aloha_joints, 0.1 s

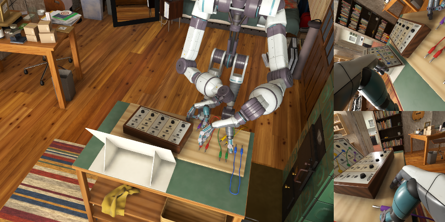R joints 31 8 -52 96 -34 -108 146, 636 -30 831, 67 -3 -74, -5 -100 -1, 49, tips 22 10 153, 21 106 155, 9 54 93. L joints 66 20 -32 60 69 -68 -86, 931 153 1006, 50 1 -86, -2 100 0, 119, tips 21 14 152, 30 -130 154, 6 -130 154. Torso joints 551. Base. Camera 1919 257 2044, -71 -26 -66, -38 92 4
[1.152, 0.356, -0.562, 1.046, 1.196, -1.185, -1.502, 1.00, 0.021, 0.014, 0.152, 0.030, -0.130, 0.154, 0.006, -0.130, 0.154, 0.542, 0.144, -0.901, 1.674, -0.596, -1.891, 2.540, 0.41, 0.022, 0.010, 0.153, 0.021, 0.106, 0.155, 0.009, 0.054, 0.093, 0.551, 0.000, 0.000, 0.000]

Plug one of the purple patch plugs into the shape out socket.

[1.152, 0.356, -0.562, 1.046, 1.196, -1.185, -1.502, 1.00, 0.021, 0.014, 0.152, 0.030, -0.130, 0.154, 0.006, -0.130, 0.154, 0.541, 0.147, -0.898, 1.681, -0.595, -1.892, 2.537, 0.41, 0.021, 0.010, 0.153, 0.021, 0.106, 0.154, 0.009, 0.055, 0.093, 0.551, 0.000, 0.000, 0.000]
